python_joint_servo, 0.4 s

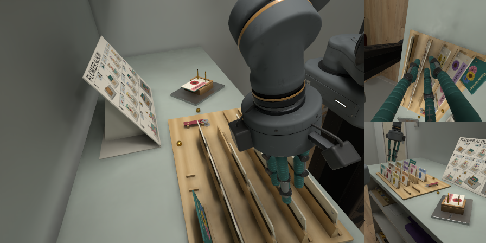R joints -67 46 30 99 -16 76 28, 401 281 110, -24 0 -97, 50 86 -13, 30. Torso joints 747. Camera 606 514 461, -9 -81 -58, -98 17 -9
arm.servo_j([-1.165, 0.795, 0.523, 1.730, -0.273, 1.321, 0.491])
arm.gripper.move(0.030)
torso.move(0.747)

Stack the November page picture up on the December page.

arm.servo_j([-1.170, 0.802, 0.550, 1.742, -0.250, 1.281, 0.495])
arm.gripper.move(0.031)
